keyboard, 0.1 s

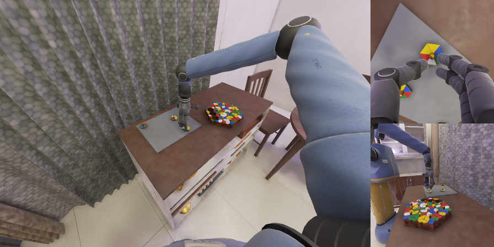R -4 594 657, 0 100 0, -27 0 -96, 15, tips 0 -20 177, 15 18 178, -15 18 178. Base. Head -10 42. Camera 662, 0 67 74, 100 0 0

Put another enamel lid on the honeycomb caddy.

> f7 x2 thumb 0 1 0 index 0 -2 -1 middle 0 -2 -1
